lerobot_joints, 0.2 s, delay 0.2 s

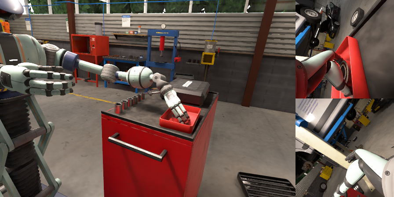R joints 31 20 -7 132 -152 68 -79, 573 -138 1249, 52 86 -3, 85 -52 -5, 96, tips 15 -12 123, 21 106 124, 4 106 125, -13 107 122. L joints 71 29 -53 44 77 -47 -72, 813 307 999, 52 25 -82, -47 88 -3, 96, tips 15 8 124, 21 -104 125, 4 -104 126, -13 -102 122. Torso joints 450. Camera 952 -461 1343, -36 88 -32, 92 40 6
{"right_j1.pos": 31.0, "right_j2.pos": 19.7, "right_j3.pos": -6.8, "right_j4.pos": 131.7, "right_j5.pos": -152.4, "right_j6.pos": 67.6, "right_j7.pos": -78.6, "right_grip.pos": 100, "right_thumb_x.pos": 14.9, "right_thumb_y.pos": -12.0, "right_thumb_z.pos": 123.1, "right_index_x.pos": 21.1, "right_index_y.pos": 105.6, "right_index_z.pos": 124.2, "right_middle_x.pos": 3.9, "right_middle_y.pos": 106.3, "right_middle_z.pos": 125.3, "right_ring_x.pos": -12.5, "right_ring_y.pos": 106.7, "right_ring_z.pos": 121.6, "left_j1.pos": 71.0, "left_j2.pos": 29.1, "left_j3.pos": -53.1, "left_j4.pos": 44.2, "left_j5.pos": 77.2, "left_j6.pos": -47.4, "left_j7.pos": -71.9, "left_grip.pos": 100, "left_thumb_x.pos": 14.7, "left_thumb_y.pos": 7.8, "left_thumb_z.pos": 123.9, "left_index_x.pos": 21.3, "left_index_y.pos": -103.9, "left_index_z.pos": 124.9, "left_middle_x.pos": 3.7, "left_middle_y.pos": -104.1, "left_middle_z.pos": 125.6, "left_ring_x.pos": -12.9, "left_ring_y.pos": -101.5, "left_ring_z.pos": 121.6, "t1.pos": 450.2}

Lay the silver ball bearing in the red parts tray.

{"right_j1.pos": 31.0, "right_j2.pos": 19.7, "right_j3.pos": -6.8, "right_j4.pos": 131.7, "right_j5.pos": -152.4, "right_j6.pos": 67.6, "right_j7.pos": -78.6, "right_grip.pos": 100, "right_thumb_x.pos": 14.9, "right_thumb_y.pos": -12.0, "right_thumb_z.pos": 123.1, "right_index_x.pos": 21.1, "right_index_y.pos": 105.6, "right_index_z.pos": 124.2, "right_middle_x.pos": 3.9, "right_middle_y.pos": 106.3, "right_middle_z.pos": 125.3, "right_ring_x.pos": -12.6, "right_ring_y.pos": 106.7, "right_ring_z.pos": 121.6, "left_j1.pos": 71.2, "left_j2.pos": 28.9, "left_j3.pos": -53.0, "left_j4.pos": 43.7, "left_j5.pos": 77.3, "left_j6.pos": -47.5, "left_j7.pos": -72.3, "left_grip.pos": 98, "left_thumb_x.pos": 14.8, "left_thumb_y.pos": 7.5, "left_thumb_z.pos": 124.0, "left_index_x.pos": 21.2, "left_index_y.pos": -103.5, "left_index_z.pos": 124.6, "left_middle_x.pos": 3.7, "left_middle_y.pos": -100.5, "left_middle_z.pos": 125.6, "left_ring_x.pos": -12.9, "left_ring_y.pos": -101.8, "left_ring_z.pos": 121.6, "t1.pos": 450.2}
